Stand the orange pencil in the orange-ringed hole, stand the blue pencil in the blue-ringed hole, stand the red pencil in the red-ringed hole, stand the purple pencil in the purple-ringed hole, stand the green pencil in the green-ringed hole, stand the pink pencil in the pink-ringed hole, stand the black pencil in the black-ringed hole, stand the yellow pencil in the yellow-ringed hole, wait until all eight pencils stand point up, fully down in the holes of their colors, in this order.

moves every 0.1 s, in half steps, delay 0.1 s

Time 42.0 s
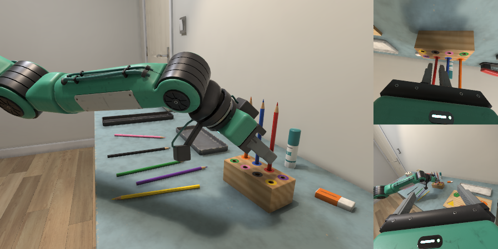C518 R493491253545522587588507453110e418556214 L541552353572566520473500596018e416524376

L448496500523528521500
L449496503534540528500
L454496510538550534500
L459494513540558536500
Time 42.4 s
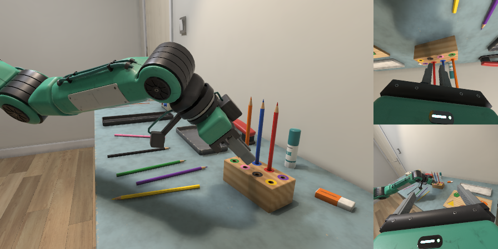C518 R493491253545522587588507453110e418556214 L532552352565574518497479598018e413530382

L462496516538560535500e513470535
L468496518536562535500
L470496519534562534500
L470496517530564533500
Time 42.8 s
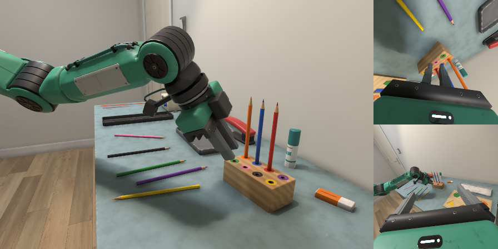C518 R493491253545522587588507453110e417556214 L525552356552584513545460580018e415525390

L471496515526566532503
L472494517524568532500
L472496517522568531503
L472496517519570528500
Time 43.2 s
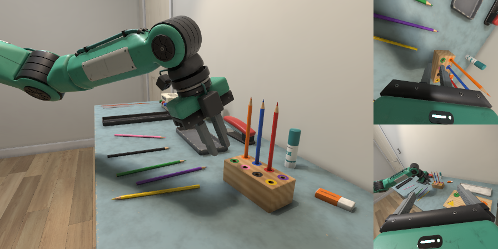C518 R493491253545522587588507453110e417556214 L519551359537593509584463541024e417519395

L472498517515570527504
L472498517513572528500
L472496517509572527505
L470498519508574525500
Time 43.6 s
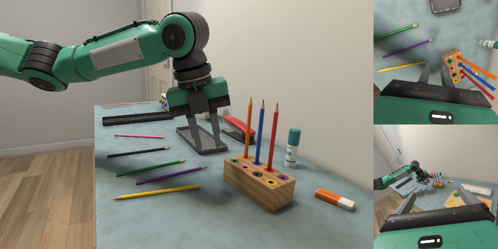C518 R493491253545522587588507453110e417556214 L514551362520598504597480490033e418514397

L469500521504574524504
L469500521500572523500
L467502520498570522500
L467506520497564520500
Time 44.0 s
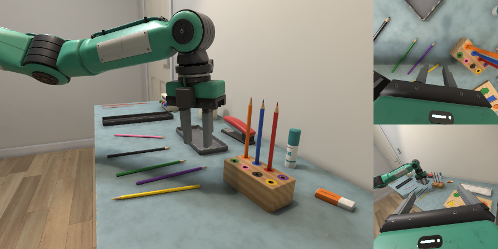C518 R493491253545522587588507453110e417556214 L508551366504600499581496441037e419510399

L470508519493556517500
L472514519492546512500
L474520518495538509500
L480522513496524507500
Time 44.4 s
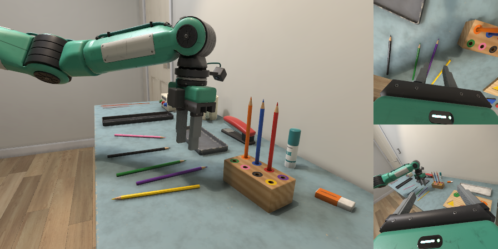C518 R493491253545522587588507453110e417556214 L502554369492600495553500415037e419510401

L486522506497514503500
L493514502
L496506501500502500500
hold
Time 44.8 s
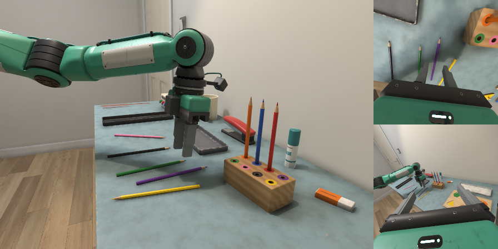C518 R493491253545522587588507453110e417556214 L501558370489599495544500410037e418512402

hold
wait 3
L488514497500500500491
L479534492500500500490
L474548491
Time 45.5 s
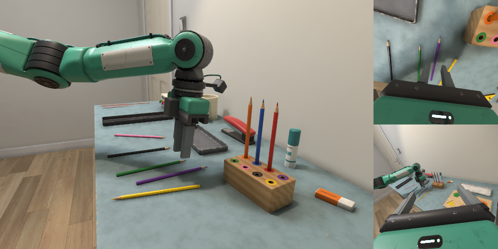C518 R493491253545522587588507453110e417556214 L499560370489599495545500410027e418513402

L475550491500502500500
L481542493e493518504
L487530496e498510501
L494516500
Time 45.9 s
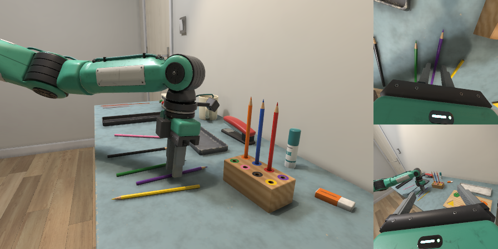C518 R493491253545522587588507453110e417556214 L496570368489599495544501410027e415520404

L496508501
hold
hold
L498502501500500500473
hold
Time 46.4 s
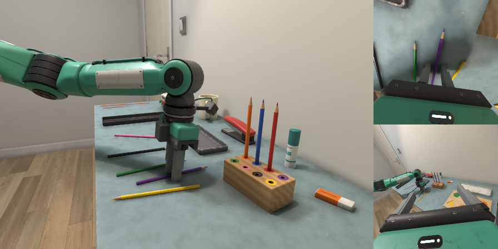C518 R493491253545522587588507453110e418556214 L495572368489599495544500410027e414521405

hold
hold
L495502503
hold
hold
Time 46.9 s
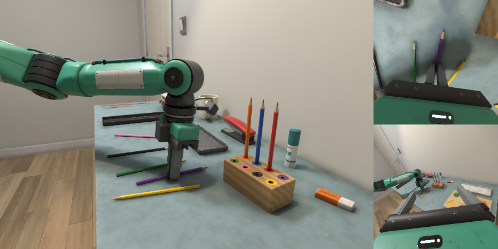C518 R493491253545522587588507453110e417556214 L495572368489599495544500410007e414521404

L496482501
L498458501501500498500
L501428498499502487500
L501412496499504475500
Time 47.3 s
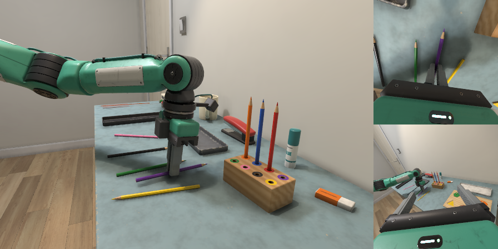C518 R493491253545522587588507453110e418557214 L495568368490599495544500410007e414520405

L507404490501506459500
L515406483505506443500
L525416472511502432500
L533428464514498427500
